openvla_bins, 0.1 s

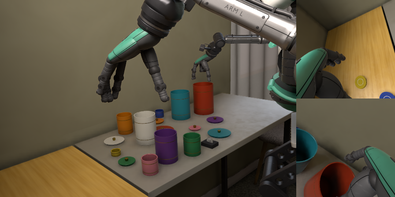R 281 -108 1431, 8 96 26, -62 -16 77, 91, tips 16 -5 124, 23 100 126, 6 103 125, -10 40 67, -21 39 60. L -22 -7 544, 10 96 25, 89 3 -45, 96, tips 15 12 123, 21 -106 124, 4 -106 125, -13 -107 122, -28 -104 102. Base. Camera 477, -8 -96 -26

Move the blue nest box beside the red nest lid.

118 126 121 129 136 130 186 127 131 128 128 128 128 128 125 128 128 128 128 128 128 128 128 128 128 128 128 128 255 128 128 128 128 128 128 128 128 128 128 128 128 128 128 128 128 128 128
